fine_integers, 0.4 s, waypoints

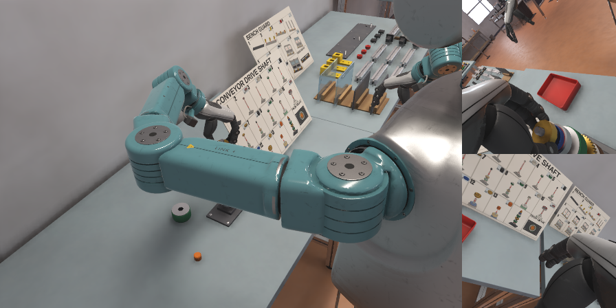R 404 -338 213, 0 0 -100, 100 0 0, 96, tips 15 -12 123, 21 106 124, 4 106 125. L 531 162 242, 0 2 -100, 5 100 2, 25, tips 15 -27 123, 24 -68 125, 6 -66 124. Base. Camera -194 554 844, 69 -39 -61, -54 -84 -6
40385,-33817,21297,-22206,-22214,3,9600,1503,-1201,12308,2119,10563,12425,406,10632,12533,53068,16239,24161,-745,-31396,-254,2503,1536,-2698,12349,2387,-6754,12492,558,-6647,12413,0,0,0

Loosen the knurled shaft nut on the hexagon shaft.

40392,-33832,21260,-22211,-22213,10,9600,1500,-1198,12309,2123,10560,12426,403,10630,12534,53056,16235,24308,10094,-29794,-190,984,1882,-5558,11360,2194,-5253,12094,518,-5273,11958,0,-3,-1
